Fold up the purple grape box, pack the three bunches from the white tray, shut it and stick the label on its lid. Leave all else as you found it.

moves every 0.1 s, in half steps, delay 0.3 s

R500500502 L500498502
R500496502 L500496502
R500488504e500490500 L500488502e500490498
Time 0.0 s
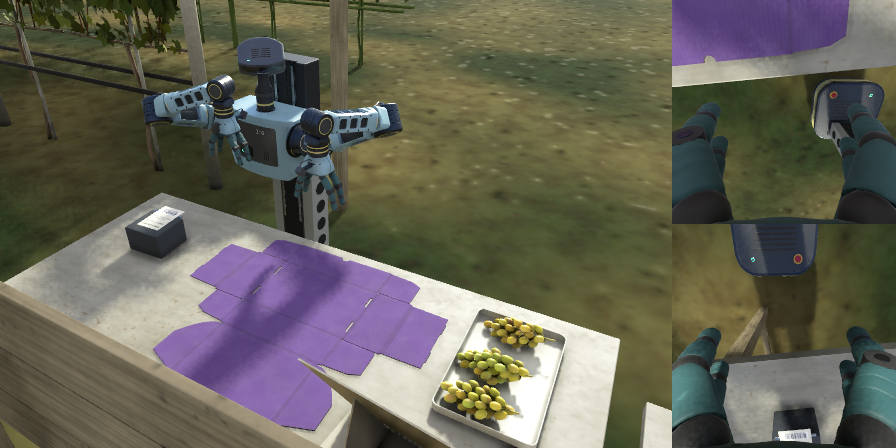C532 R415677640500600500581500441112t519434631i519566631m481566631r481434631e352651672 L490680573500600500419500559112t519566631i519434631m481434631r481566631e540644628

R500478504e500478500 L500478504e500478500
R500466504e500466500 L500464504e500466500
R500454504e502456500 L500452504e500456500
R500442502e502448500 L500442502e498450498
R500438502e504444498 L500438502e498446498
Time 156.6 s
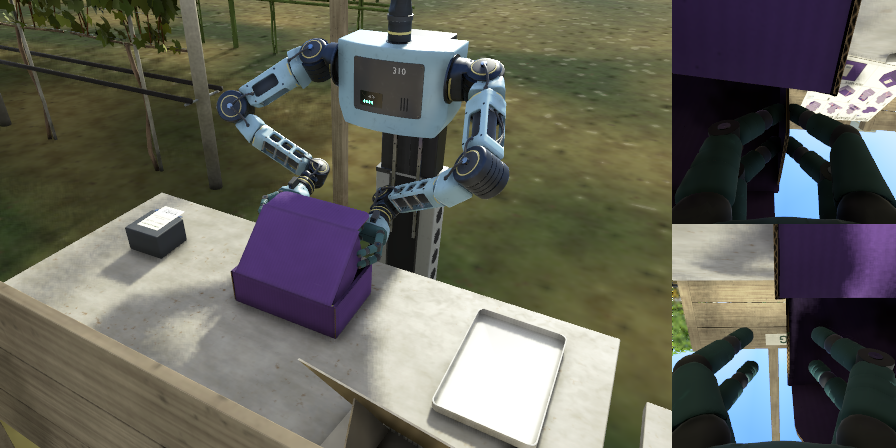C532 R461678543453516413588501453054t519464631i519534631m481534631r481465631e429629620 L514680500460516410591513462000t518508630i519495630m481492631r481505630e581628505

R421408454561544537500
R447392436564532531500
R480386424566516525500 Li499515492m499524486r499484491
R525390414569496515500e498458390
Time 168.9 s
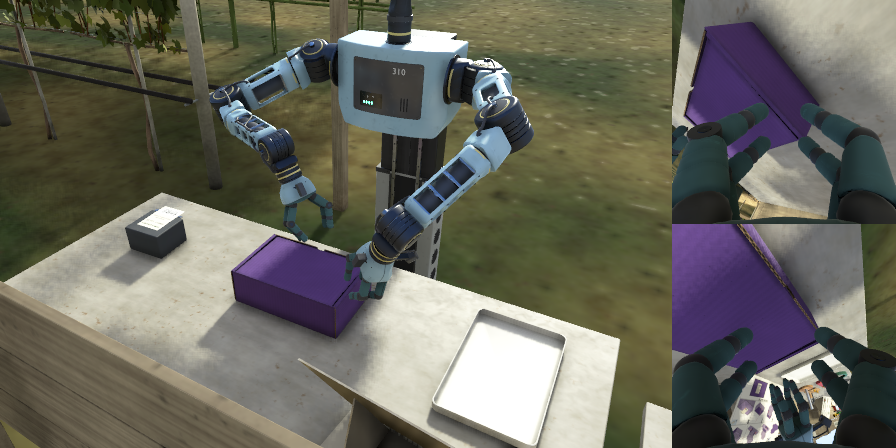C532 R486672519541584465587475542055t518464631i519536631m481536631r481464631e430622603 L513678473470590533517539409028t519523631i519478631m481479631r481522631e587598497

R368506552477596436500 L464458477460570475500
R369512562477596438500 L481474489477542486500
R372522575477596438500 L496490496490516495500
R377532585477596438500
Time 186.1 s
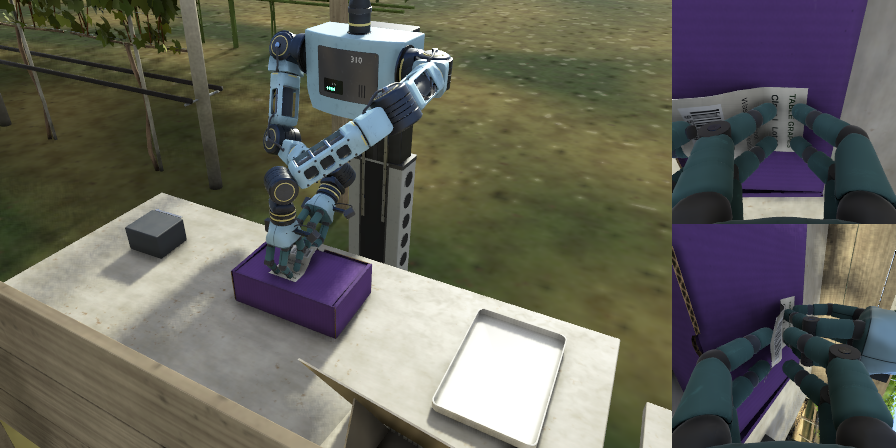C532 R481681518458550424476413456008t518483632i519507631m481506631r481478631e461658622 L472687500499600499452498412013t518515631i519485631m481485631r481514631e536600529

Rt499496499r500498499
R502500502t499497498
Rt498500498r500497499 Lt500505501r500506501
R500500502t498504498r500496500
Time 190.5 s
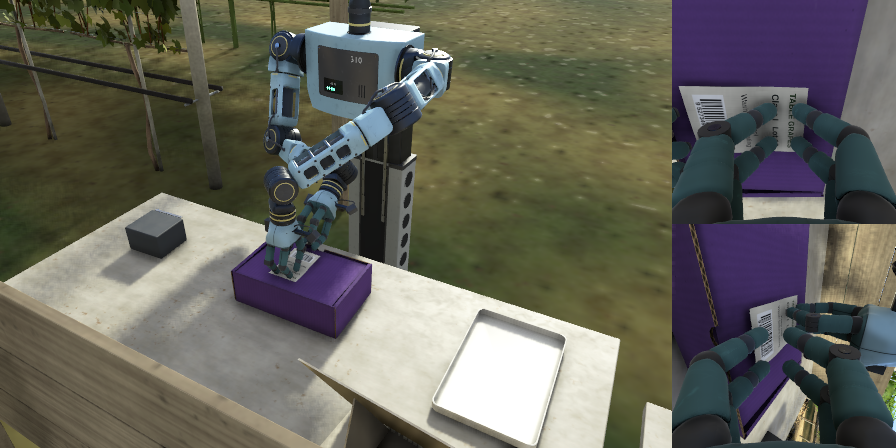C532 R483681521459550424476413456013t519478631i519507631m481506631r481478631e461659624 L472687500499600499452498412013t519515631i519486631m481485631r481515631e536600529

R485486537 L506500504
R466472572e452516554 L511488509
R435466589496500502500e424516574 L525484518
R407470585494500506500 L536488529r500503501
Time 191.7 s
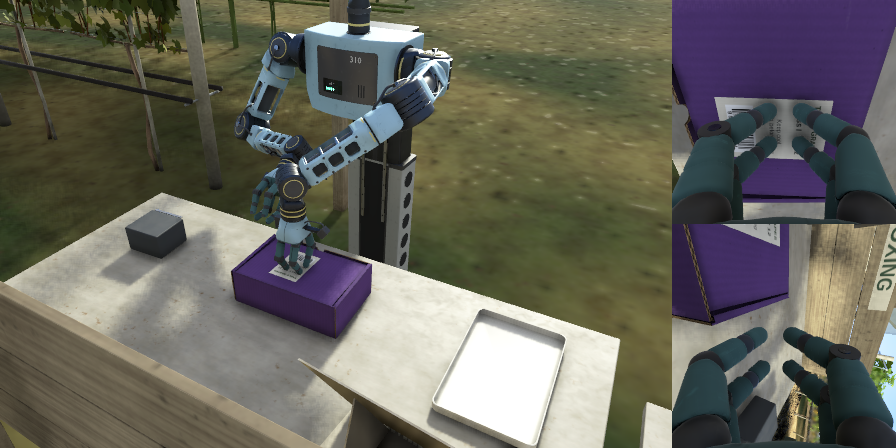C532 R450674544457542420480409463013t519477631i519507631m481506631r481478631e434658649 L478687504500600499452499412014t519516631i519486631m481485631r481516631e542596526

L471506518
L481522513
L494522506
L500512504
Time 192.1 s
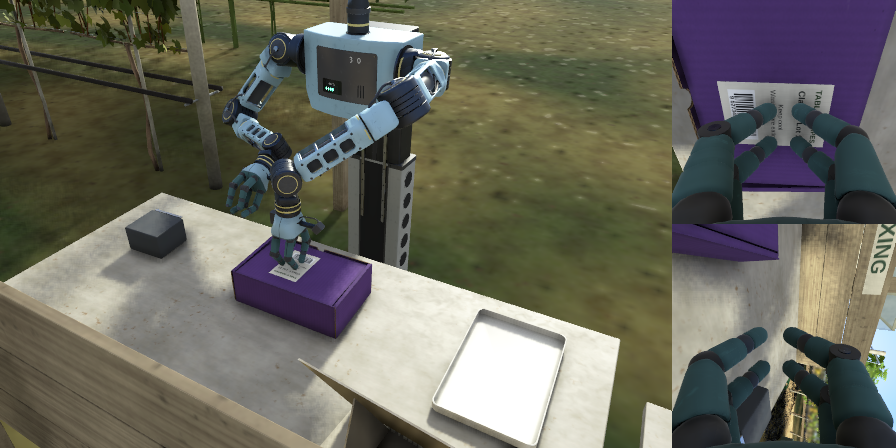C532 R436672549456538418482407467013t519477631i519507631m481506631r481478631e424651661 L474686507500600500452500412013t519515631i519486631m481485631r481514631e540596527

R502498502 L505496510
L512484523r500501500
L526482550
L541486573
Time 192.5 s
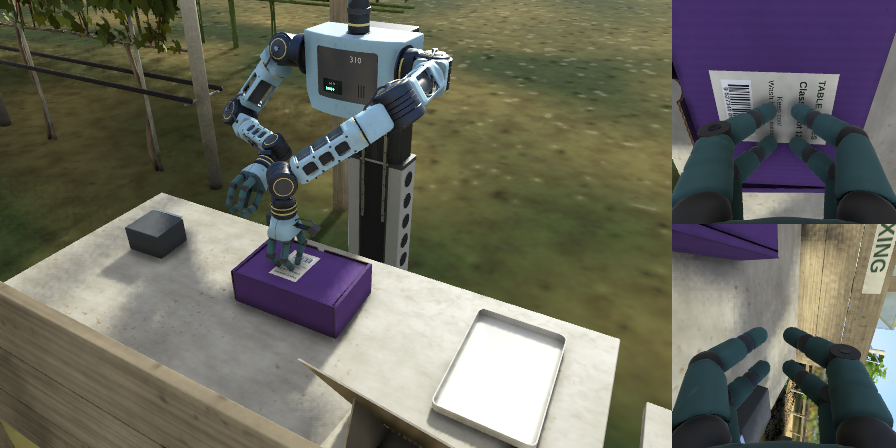C532 R436672549456538419482407467013t519477631i519507631m481506631r481478631e424651661 L472688508500600499452499412012t519514631i519486631m481485631r481514631e538598528

L541506569e537490487
L530522548
L514524523
L505514508
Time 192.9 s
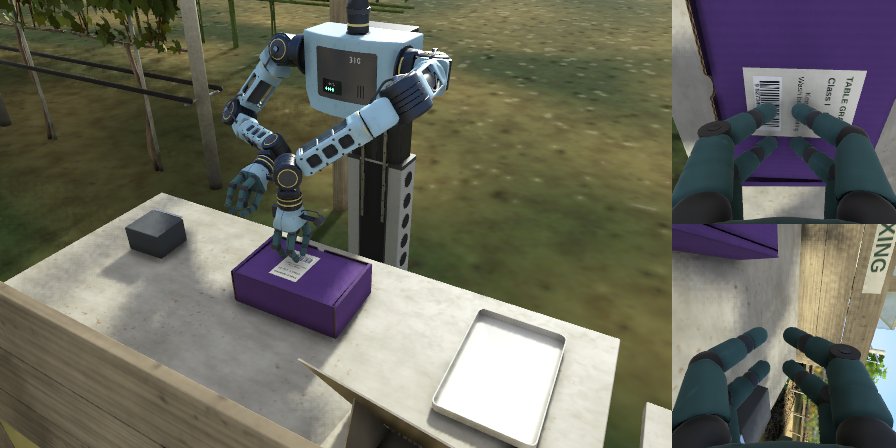C532 R436672549456538419482407467013t519477631i519507631m481506631r481478631e424651661 L476686516500600499452499412013t519514631i519486631m481485631r481514631e541593526

L506492502
L510480499
L523478490
L535486485
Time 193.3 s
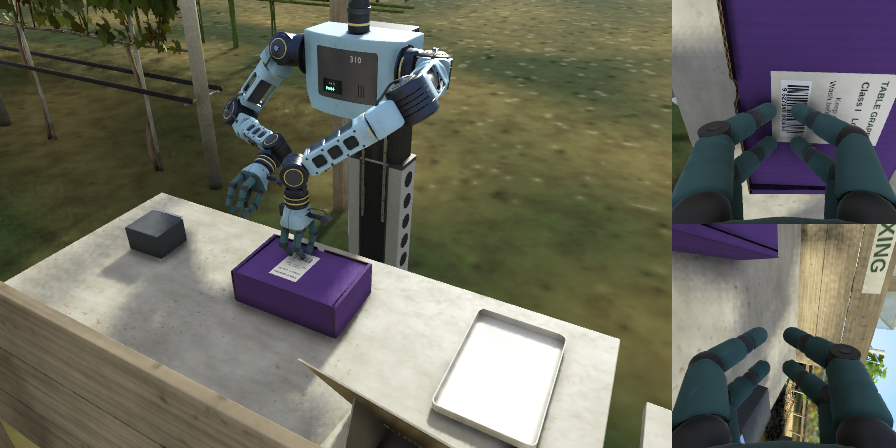C532 R436672549456538419482407467013t519477631i519507631m481506631r481478631e424651661 L479688520500600499452499412012t519514631i519486631m481485631r481514631e544594525

L533506484
L523524490
L510524497
L504508500
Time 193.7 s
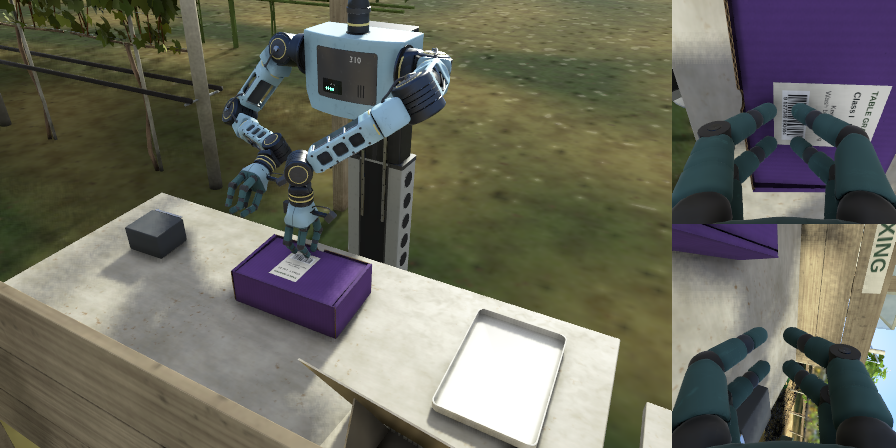C532 R436672549456538419482407467013t519477631i519507631m481506631r481478631e424651661 L482686518500600500452500412013t519514631i519486631m481485631r481514631e548592524

L504466502
L508426497
L523394482500496500500
L545388467500492500500
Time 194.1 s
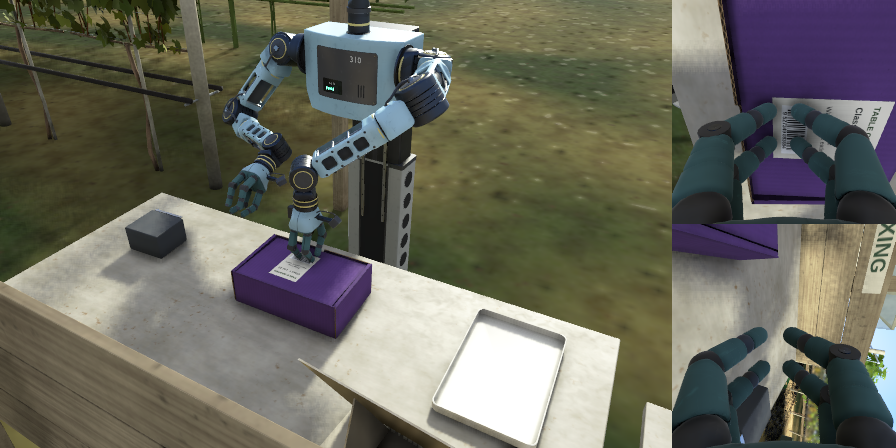C532 R436672549456538419482407467013t519477631i519507631m481506631r481478631e424651661 L484688517500600500452500412012t519514631i519486631m481485631r481514631e549593524

L566392449500488500500
L579400438502486500500
L564430451
L536462473
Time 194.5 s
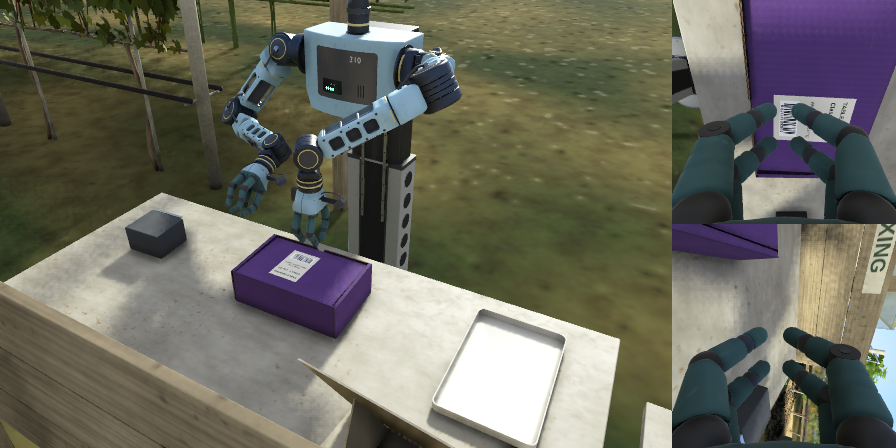C532 R436672549456538419482407467013t519477631i519507631m481506631r481478631e424651661 L488672513500600499454499411013t519514631i519486631m481485631r481514631e556586524

L513488491500498498500
hold
hold
hold
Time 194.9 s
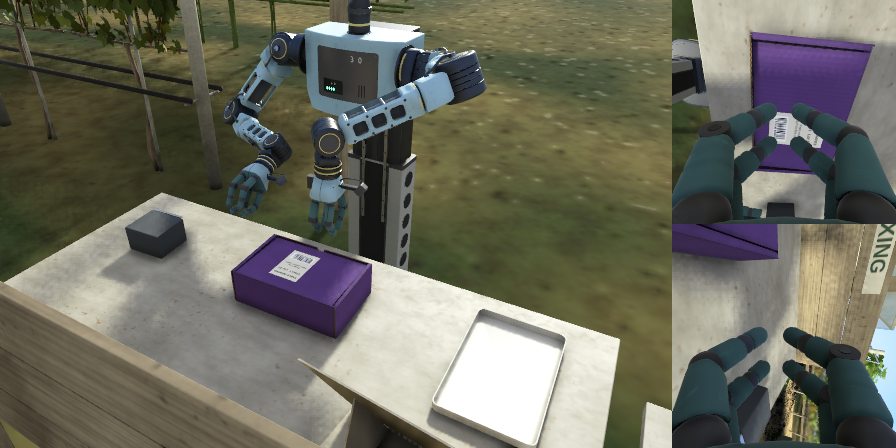C532 R436672549456538419482407467013t519477631i519507631m481506631r481478631e424651661 L498661506499600501459500409013t519514631i519486631m481485631r481514631e568581524

hold
hold
R504500502
hold
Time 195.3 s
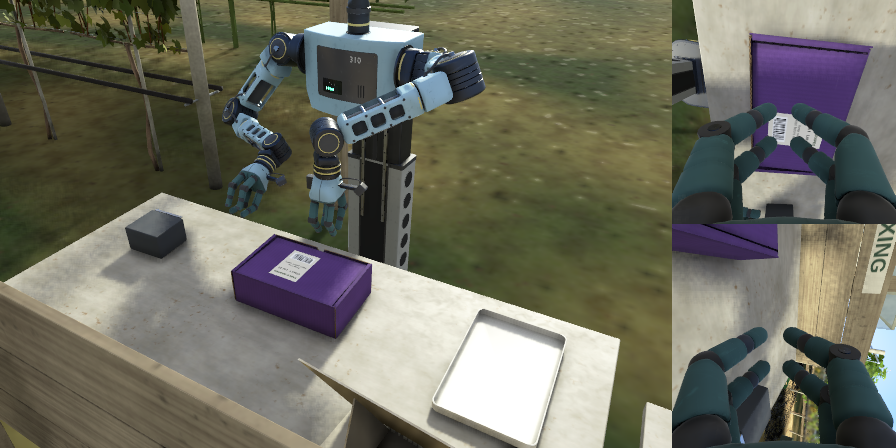C532 R436672549456538419482407467013t519477631i519507631m481506631r481478631e424651661 L498661505500600500459500409013t519514631i519486631m481485631r481514631e568581524

hold
hold
hold
hold
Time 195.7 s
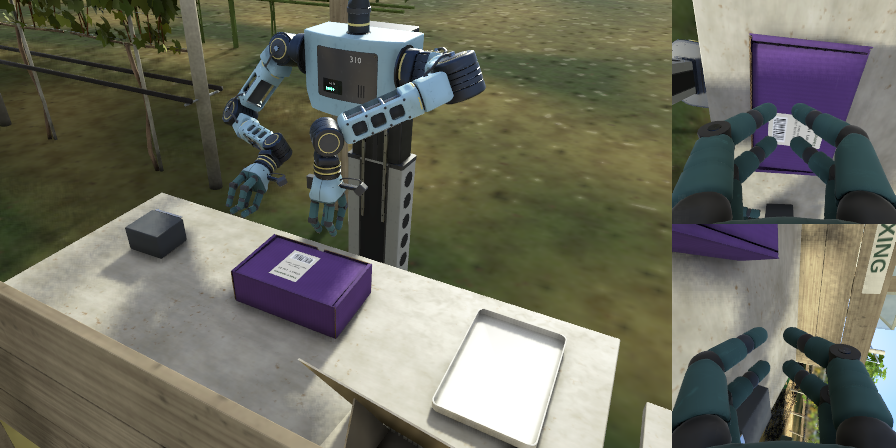C532 R436672549456538419482407467013t519477631i519507631m481506631r481478631e424651661 L498661505500600500459500409013t519514631i519486631m481485631r481514631e568581524

hold
hold
hold
hold
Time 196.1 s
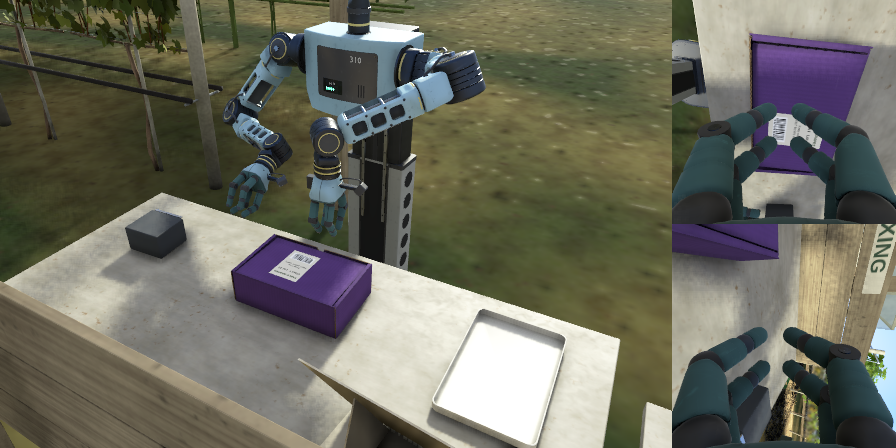C532 R436672549456538419482407467013t519477631i519507631m481506631r481478631e424651661 L498661505500600500459500409013t519514631i519486631m481485631r481514631e568581524

done
